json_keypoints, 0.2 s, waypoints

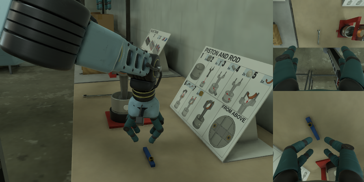R 429 -193 68, 7 22 -97, -94 35 1, 29, tips 19 -23 131, 19 22 131, -19 22 131, -19 -22 131. L 377 346 422, 0 0 -100, 0 -100 0, 112, tips 19 66 131, 19 -66 131, -19 -66 131, -19 66 131. Base. Camera 271 -795 416, 21 92 -33, 98 -22 0
{"right": {"points": [420.2, -219.0, 185.0, 452.1, -201.4, 68.1, 406.4, -184.1, 68.5], "thumb": [18.6, -22.8, 130.9], "index": [18.6, 22.3, 130.8], "middle": [-18.6, 22.4, 131.0], "ring": [-18.6, -22.4, 130.9]}, "left": {"points": [377.1, 345.6, 541.8, 376.9, 279.7, 421.8, 376.7, 411.4, 421.8], "thumb": [18.6, 66.1, 131.1], "index": [18.6, -66.1, 131.0], "middle": [-18.6, -66.1, 131.1], "ring": [-18.6, 66.1, 131.0]}, "base": [0.0, 0.0, 0.000]}

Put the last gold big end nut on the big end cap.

{"right": {"points": [424.9, -252.0, 173.7, 446.6, -262.5, 53.7, 404.4, -238.8, 53.7], "thumb": [18.6, -22.5, 131.0], "index": [18.6, 22.2, 130.9], "middle": [-18.6, 22.3, 130.8], "ring": [-18.6, -22.0, 131.8]}, "left": {"points": [377.2, 345.8, 541.6, 377.0, 279.8, 421.7, 376.8, 411.5, 421.6]}}
